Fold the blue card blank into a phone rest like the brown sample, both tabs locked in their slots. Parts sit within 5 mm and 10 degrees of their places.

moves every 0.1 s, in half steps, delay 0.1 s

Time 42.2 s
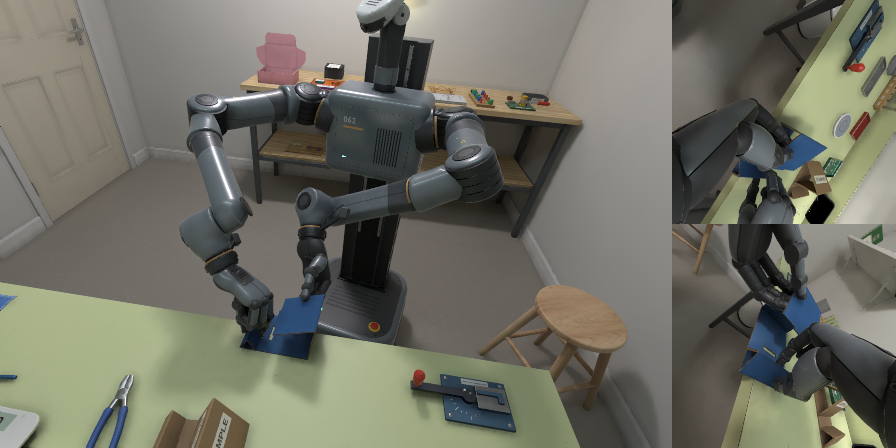C536 R466644358498594465592488462005t516531623i525561625m506544568r487541560e422572462 L492629367474503403461408507000t517460623i524447624m506446624r487446621e570569396

L476522503491498441500
L474522503491498445500
L474522503492498451500
L480520502493498461500
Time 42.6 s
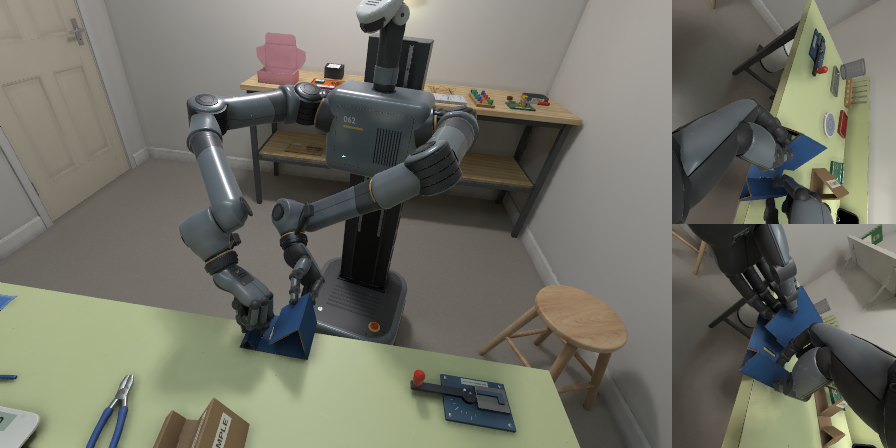C536 R465644358498594465592488462005t516531623i525561625m506544568r487541560e422572462 L487633368477507403426434513000t517461623i524447624m506446624r487446621e552570402

L486518502496498470500
Rm500500501 L492514501498498482500
Rr500500501
L502506498500498498500
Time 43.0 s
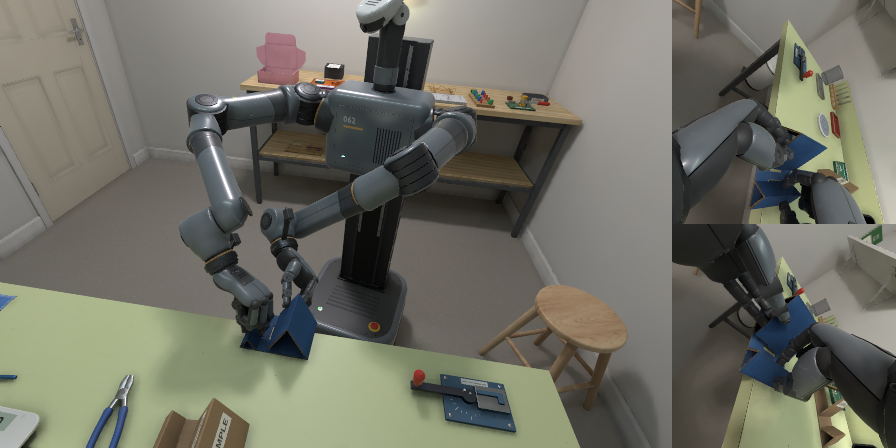C536 R465644358498594465592488462005t516531623i525562625m506544568r487541560e422572462 L484636369479509403415450514000t517461623i524447624m506446624r487446621e543574407

L502504498
hold
L500506498500498500500
L498508498498498496500
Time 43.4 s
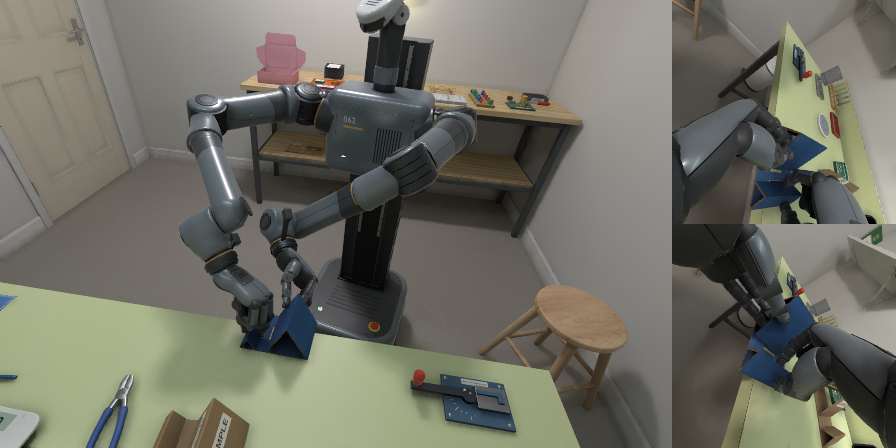C536 R465644358498594465592488463005t516531623i525561625m506544569r487541561e422572462 L484636369479509403414451514000t517460623i524447624m506446624r487446621e542574408

L496510498497498494500
L496510500499498492500
L500510498499498494500
L502510498
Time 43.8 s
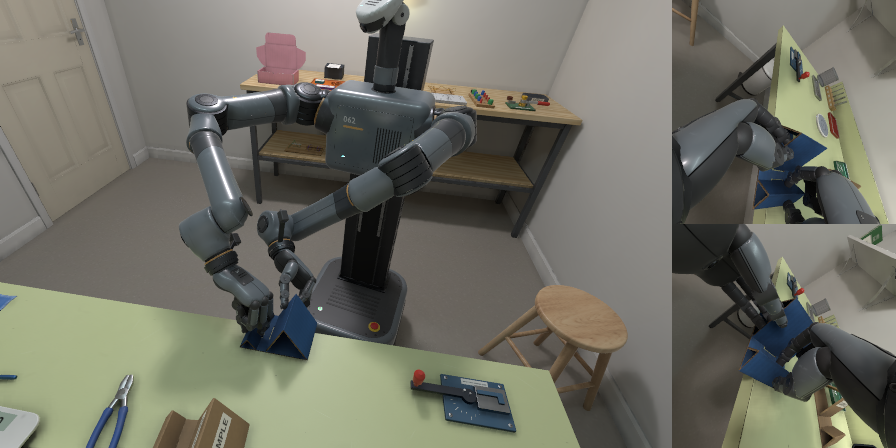C536 R466644358498594465592488463005t516531623i525562625m506544569r487541561e422572462 L483637369480509403412455514000t517460623i524447624m506446624r487446621e540576409

L502510498
L502510498
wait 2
L502504498
L502498498t505474488i499512495m500505498r500504498
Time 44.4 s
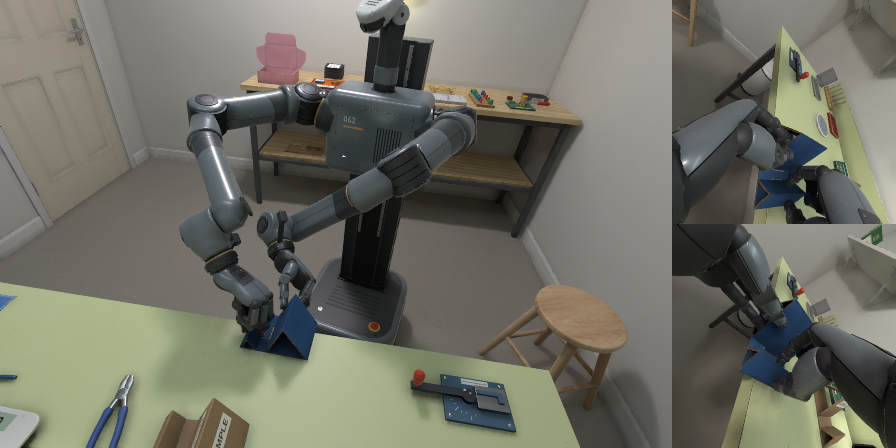C536 R466644358498594465592488463005t516531623i525562625m506544569r487541561e422572462 L483637369480509402411456514000t517461623i524447624m506446624r487446621e540576409

L502498498500498500500
hold
hold
L502502500t504480492i499510496m500505498r500503499
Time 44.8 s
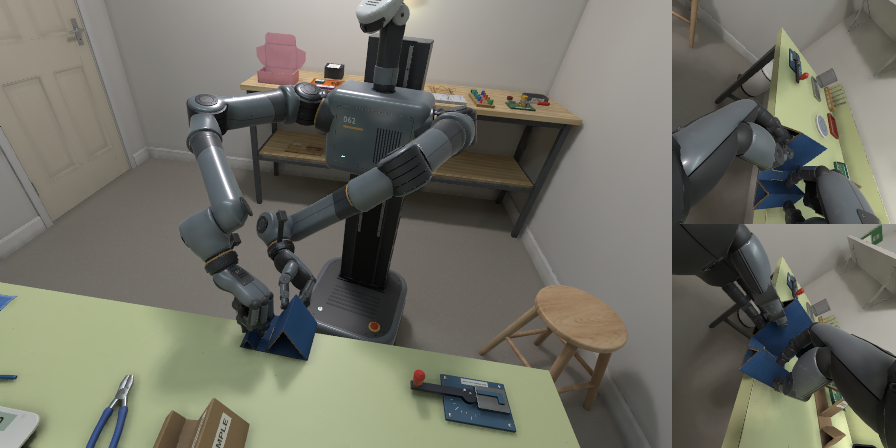C536 R466644358498594465592488463005t516531623i525562625m506544569r487541561e422572462 L483637369481509402411456514000t517460623i524446624m506446625r487446620e540576409

L502504500t501493498i500503499m500502500r500501500
Lt500501500i500499500m500499500r500499500
L500504502t500501500m500498500r500499500
L501502508t500501500i500498500m500498500r500498500
R500510500 L502502516t500501499i500497500m500497500r500497500
R499510494 L505500526t500504499i501494500m500494500r499494500
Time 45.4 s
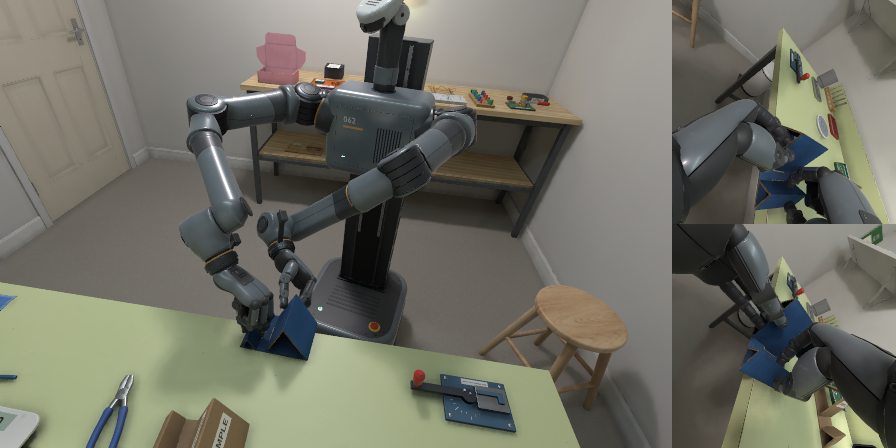C536 R466644358498594465592488463005t516531623i525562625m506544569r487541561e422572462 L483637370481509402411456513002t517463624i524445625m506444625r487445621e540576409

R498510484 L506500536t500506500i501494500m500494500r499494500
R497510474 L506502538t500505500e493494505
R496510468 L506502536e491488507
R494508468t501507499 L503500528i500499500e485486510
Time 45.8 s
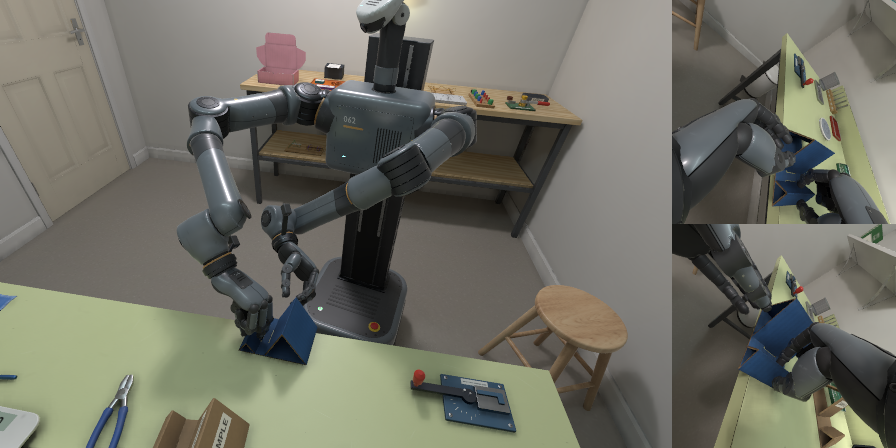C536 R465644355498594465592488463006t517531623i525562625m506544569r487541561e424574460 L485637377481509402411456513013t517468623i525439624m506438625r486438621e539576410

R494508470 L502500520e489484509
R495508474 L501502510
R498508482
R499508490
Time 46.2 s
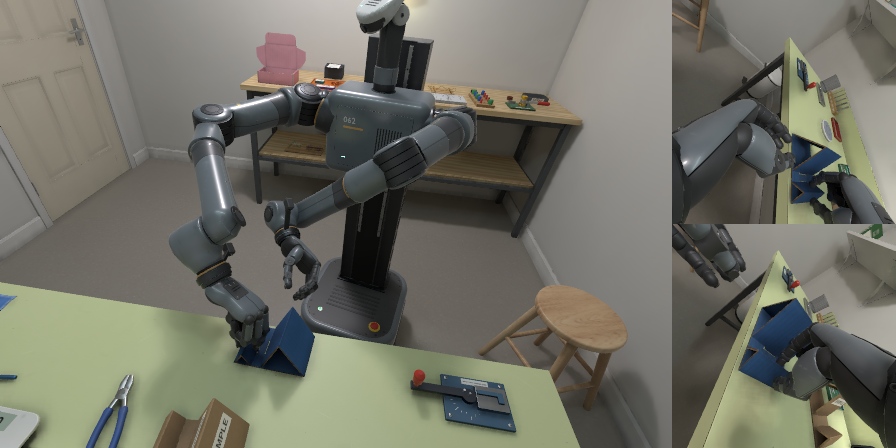C536 R465644349498594466592488463005t516531624i525562625m506544569r487541561e428576455 L485637382480509402411456514015t517469623i525438624m506438625r486438621e537573411

hold
Rm500500499r500500499 L500500500
hold
Rt501505499i499495499 L502500498t500503500i500496500m500497499r500496500
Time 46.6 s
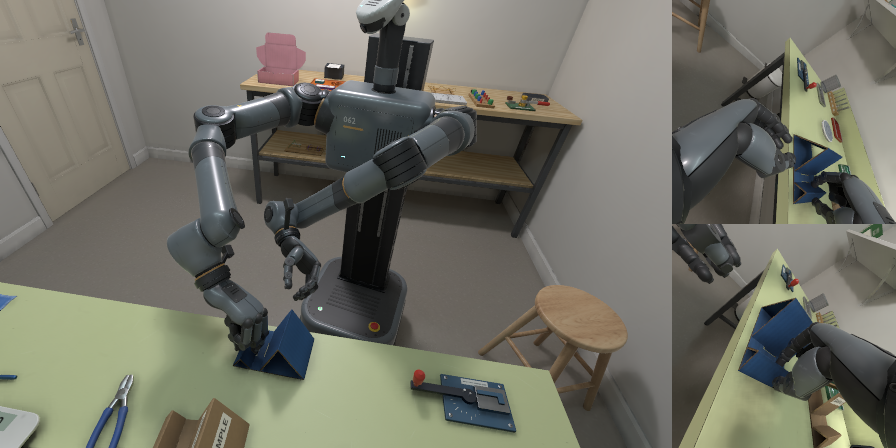C536 R465644347498594465592488463005t516531624i525562625m506544569r487541561e428577454 L485637382481509402411456513015t517469623i525438624m506438625r486438621e537573411

R498506500t501502500i500498500 L512498497501500506500t500509500i501491500m500491499r499491500
R498502500t500499500i500501500m500500501r500500501 L524494495502500514500t500514500i501486500m500486500r499489500
R500498498t500498500 L530492494504500518500t500517500i502483500m500484500r499488501
R500490498t500497500i500502500 L532492494504500520500t500513500i501487500m500487500r499487500
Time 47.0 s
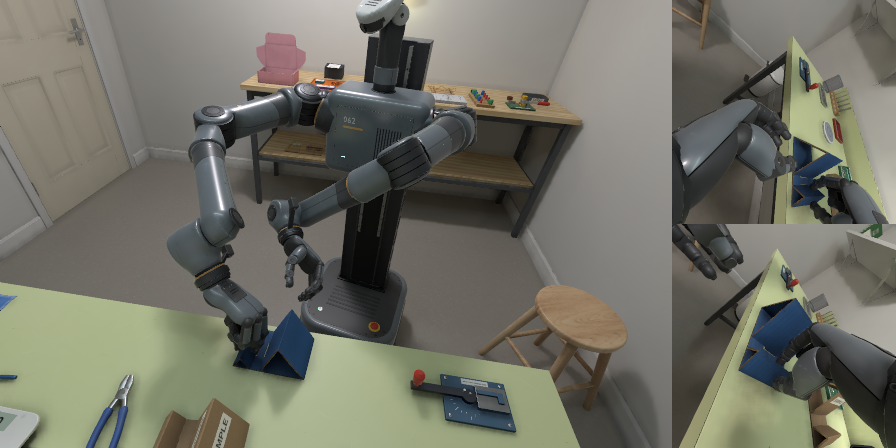C536 R464644348498594465592488463006t516531624i525563625m506544568r487541561e428577455 L488636382480509402414452513031t517477623i526429625m506429624r485430621e540571409

R500474500t500497500i500502500 L532490494502500520500r499490500e530464482
R498460502t500495500i500505500m500500502r500500501 L534490494502500520500e525452489
R497446508t501490500i501510500m500500504r500499503e489466511 L534490494502500520500e523448493
R494438519t501486500i501514500m500500504r500499504e484460520 L534490494504500520500e525454493
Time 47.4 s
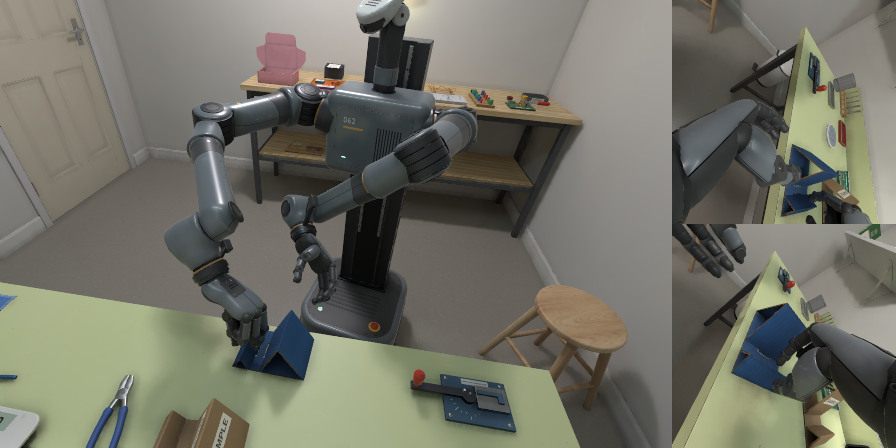C536 R464639347498594466592488463011t516527624i525565625m506544569r487541562e428574455 L495634380478508403422438512056t517489623i527417625m506417624r484417621e547564405

R486438536t501486500i502514500m500500503e472460538 L534490494504498520500e535464488
R480446555m500500502r500500502e464464553 L534490494504498518500e539476485
R476458567e461466565 L532490494502500518500
R474468572m500500501r500500501e464474569 L532490496502500520500
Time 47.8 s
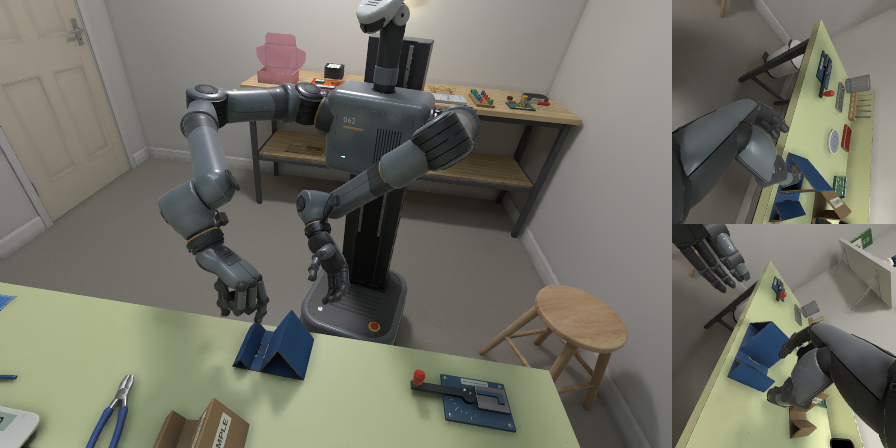C536 R461626355498594465592488462034t517512624i527581625m506544574r487540565e422565463 L502632379478508403432427510057t516490623i527417625m506416624r484416621e554556403

R477478563e473482558 L528492497502500518500
R482488550e481484547 L524492495502500514500
R486494534 L516494496501500508500
R490496521 L510496497501500506500
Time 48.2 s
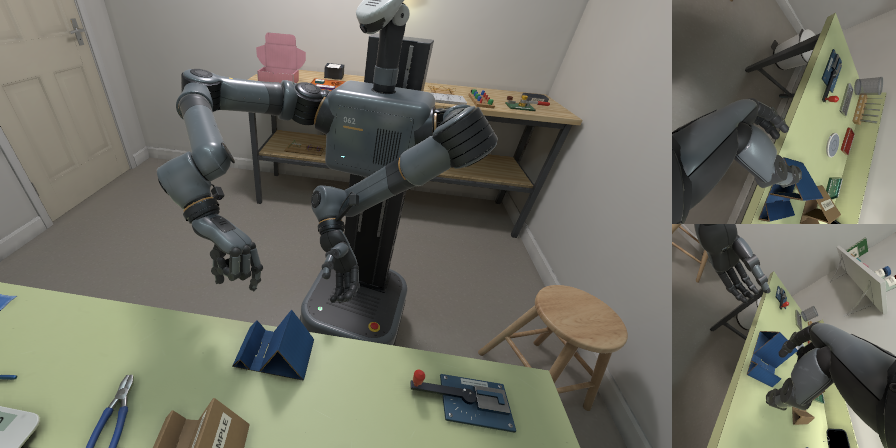C536 R457620367498594465592488463036t517510624i527582625m506544574r487540566e415560477 L508630379476506403442419509057t516490623i527417625m506416624r484416621e563553400

R495500513 L506500499
hold
hold
hold
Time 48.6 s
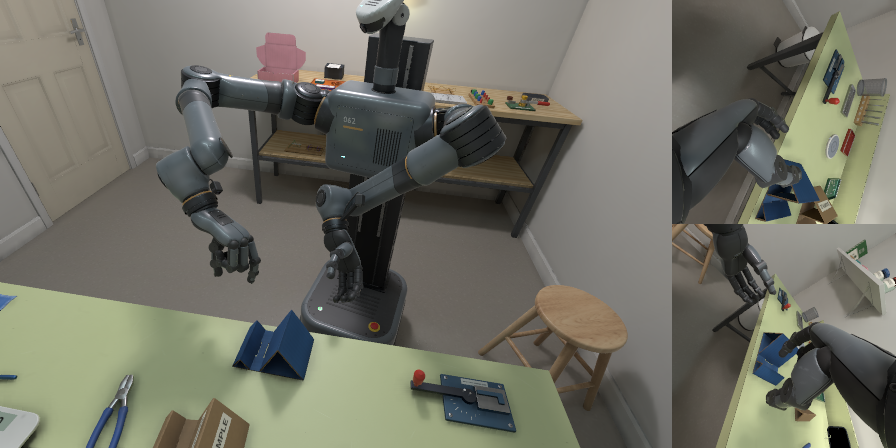C536 R455620372498594465592488463037t517510624i527582625m506544574r487540566e414560480 L510630378476506403445417509057t516490623i527417625m506416624r484416621e565552400

hold
hold
L502498500
hold
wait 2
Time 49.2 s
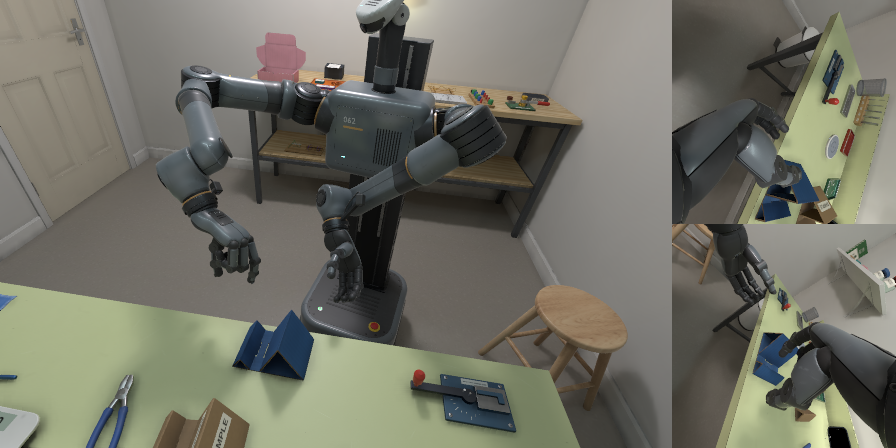C536 R455620372498594465592488463037t517510624i527582625m506544574r487540566e414560480 L510630378476506403445417509057t516490623i527417625m506416624r484416621e565552400

hold
hold
hold
hold
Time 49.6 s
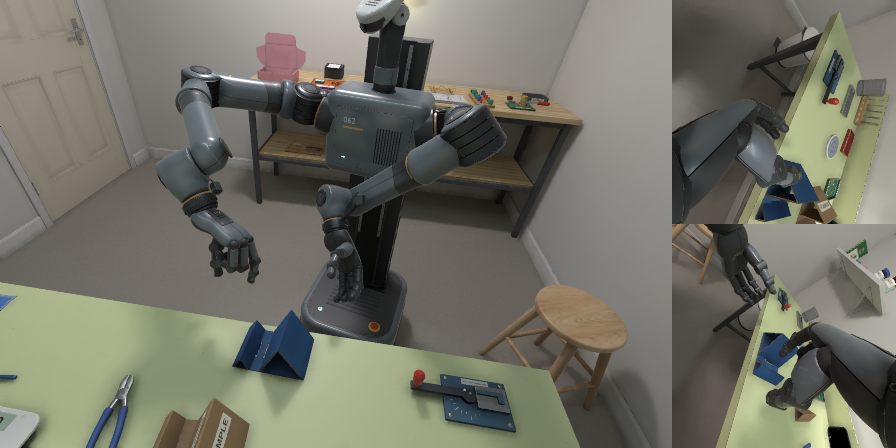C536 R455620372498594465592488463037t517510624i527582625m506544574r487540566e414560480 L510630378476506403445417509057t516490623i527417625m506416624r484416621e565552400

hold
hold
